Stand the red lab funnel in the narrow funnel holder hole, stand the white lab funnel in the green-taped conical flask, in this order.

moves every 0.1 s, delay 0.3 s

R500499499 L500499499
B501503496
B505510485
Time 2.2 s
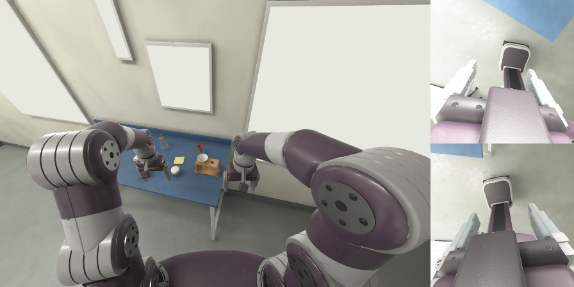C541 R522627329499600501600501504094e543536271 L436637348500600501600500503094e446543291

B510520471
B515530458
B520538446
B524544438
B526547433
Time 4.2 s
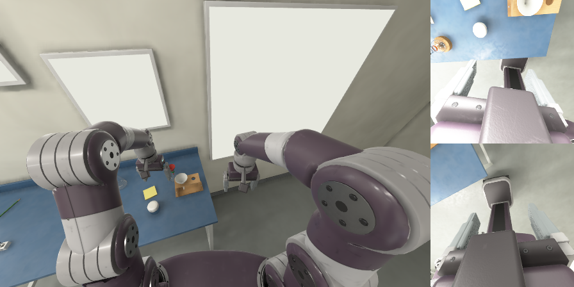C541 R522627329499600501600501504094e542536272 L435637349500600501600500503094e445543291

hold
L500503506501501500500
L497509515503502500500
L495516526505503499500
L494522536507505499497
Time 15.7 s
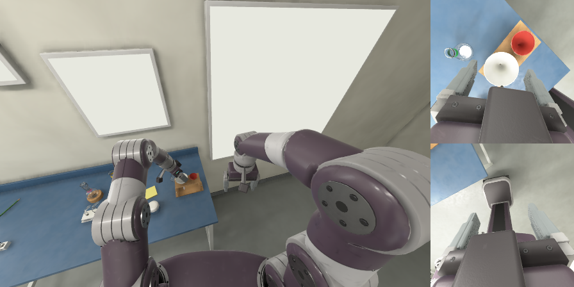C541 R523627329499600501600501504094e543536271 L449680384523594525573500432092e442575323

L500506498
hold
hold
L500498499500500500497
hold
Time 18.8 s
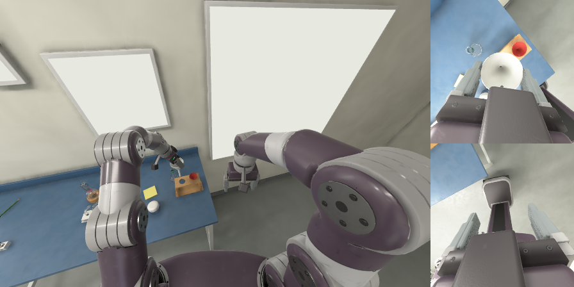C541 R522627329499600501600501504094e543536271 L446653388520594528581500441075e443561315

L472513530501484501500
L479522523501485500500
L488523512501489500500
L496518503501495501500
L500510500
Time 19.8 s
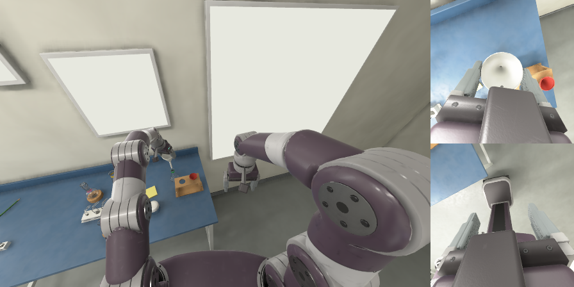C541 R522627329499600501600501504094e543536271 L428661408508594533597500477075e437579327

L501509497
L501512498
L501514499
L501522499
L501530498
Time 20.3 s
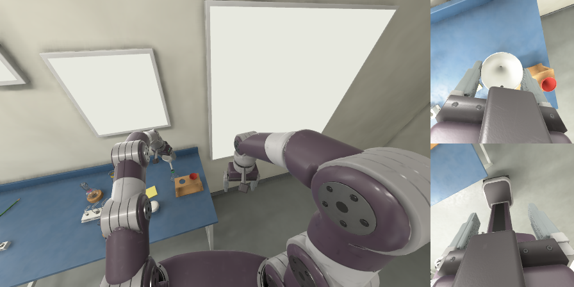C541 R523627329499600501600501504094e543536271 L428664408508594533597500477075e436580327

L500531498
L500527499
L500520499
L501513498
hold
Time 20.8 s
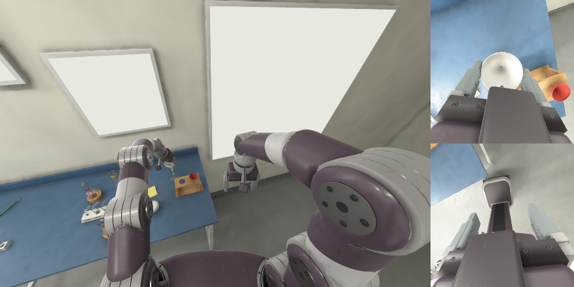C541 R523627329499600501600501504094e543536271 L428679408508594533597500477075e436588330

L501500499
hold
hold
L500500499500500500519
hold
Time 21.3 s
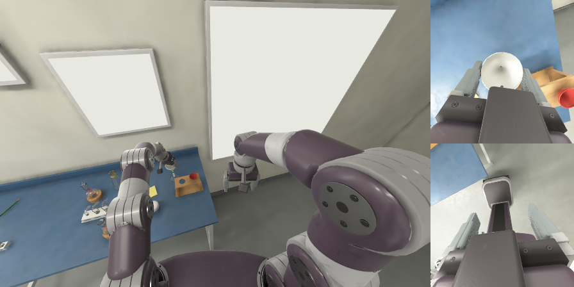C541 R522627329499600501600501504094e543536271 L428684408508594533597500477075e435592332

hold
hold
L501497499
L501490499
L500481498
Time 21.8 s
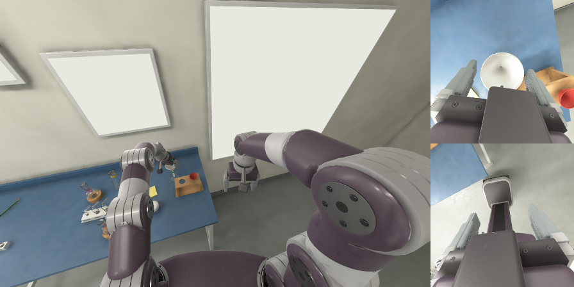C541 R523627329499600500600501504094e543536271 L428684407508594533597500477094e435592332

L499469493
L498460487
L496458479
L495463474
L496473477
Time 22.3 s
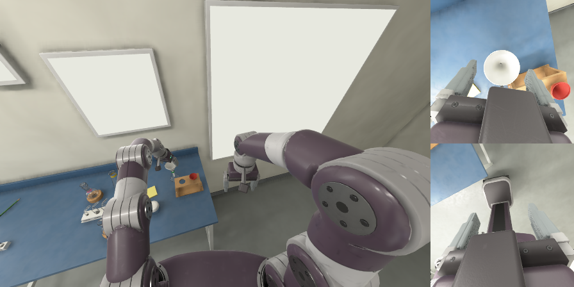C541 R523627329499600500600501504094e543536271 L428674406508594534597500477094e436586329

L497482484
L499491492
L500497497
hold
hold
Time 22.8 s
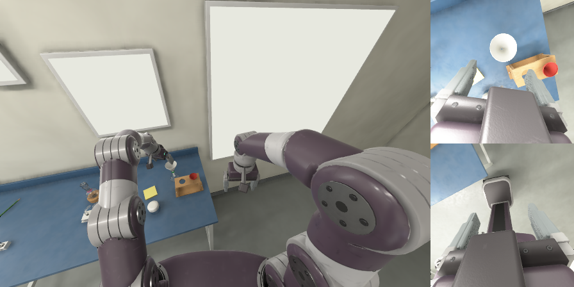C541 R522627329499600500600501504094e543536271 L425659396508594534597500477094e435569320

hold
hold
hold
hold
hold
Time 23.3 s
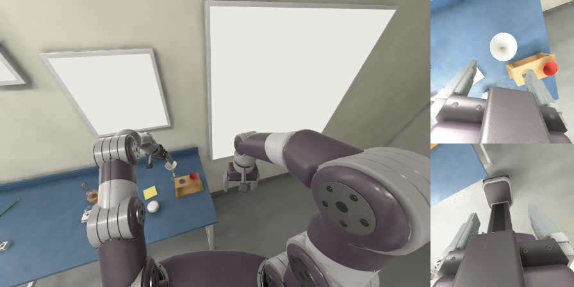C541 R523627329499600501600501504094e543536271 L425659395508594533597500477094e435569319

hold
hold
hold
hold
hold
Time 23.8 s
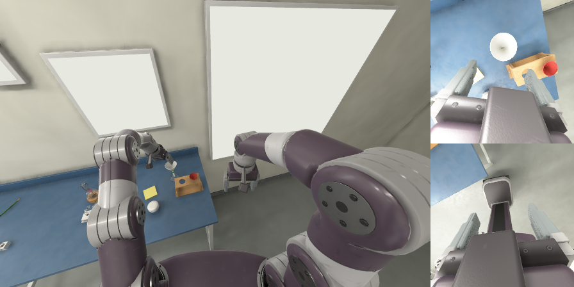C541 R523627329499600500600501504094e543536271 L425659395508594533597500477094e435569319

hold
hold
hold
hold
hold
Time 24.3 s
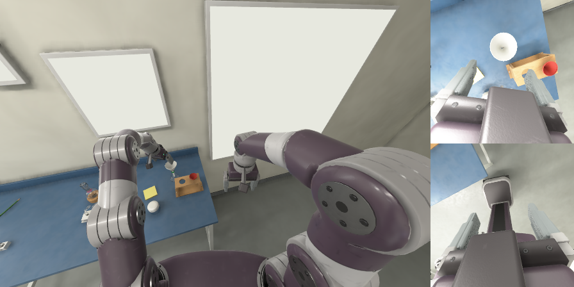C541 R523627329499600500600501504094e543536271 L425659395508594533597500477094e435569319

done
